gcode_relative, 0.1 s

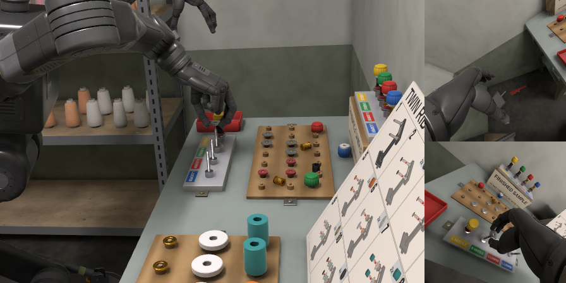R 469 -198 88, 4 0 -100, 97 -26 4, 19, tips 14 30 124, 23 64 125, 6 64 124, -10 42 56, -22 41 51. L 468 252 196, 0 0 -100, -100 0 0, 96, tips 15 12 123, 21 -106 124, 4 -106 125, -13 -107 122, -28 -104 102. Base. Camera 362 -1309 508, 8 92 -39, 99 -12 -7

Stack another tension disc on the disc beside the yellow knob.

T1 G91 G1 X0.0 Y0.2 Z-0.6 A0.0 B0.0 C0.0 S4.1
T2 G91 G1 X0.4 Y0.1 Z-0.2
